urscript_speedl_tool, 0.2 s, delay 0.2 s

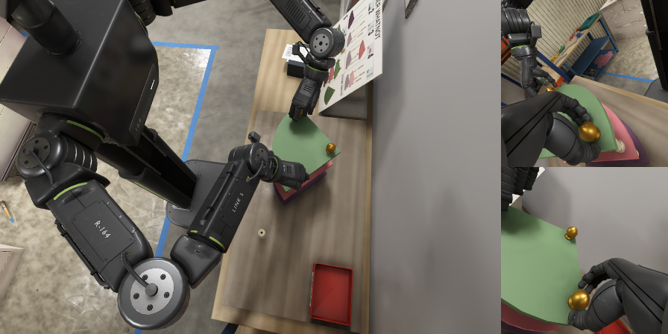R 51 680 209, -1 100 0, 100 1 0, 33, tips 13 17 104, 20 63 105, 5 63 105, -8 34 55, -18 33 49. L 88 679 419, 0 100 0, 49 0 87, 33, tips 12 -17 104, 20 -63 105, 5 -62 105, -8 -33 54, -18 -33 49. Base. Camera 941, -8 94 34, 100 8 0

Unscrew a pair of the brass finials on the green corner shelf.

speedl(in_tool([0.000, -0.004, -0.002, 0.00, 0.00, 0.00]), a=5) # right
rq_move(184) # right
set_thumb([-0.001, -0.011, 0.000]) # right
set_index([0.000, -0.013, 0.000]) # right
set_middle([0.000, -0.018, 0.000]) # right
set_ring([0.000, 0.000, 0.000]) # right
set_little([0.000, 0.000, 0.000]) # right
speedl(in_tool([0.003, -0.002, -0.002, 0.00, 0.00, 0.00]), a=5) # left
rq_move(193) # left
set_thumb([-0.002, -0.005, 0.000]) # left
set_index([0.000, 0.023, 0.000]) # left
set_middle([0.000, 0.016, 0.000]) # left
set_ring([0.000, 0.000, 0.000]) # left
set_little([0.000, 0.000, 0.000]) # left
set_base([0.000, 0.000, 0.00])
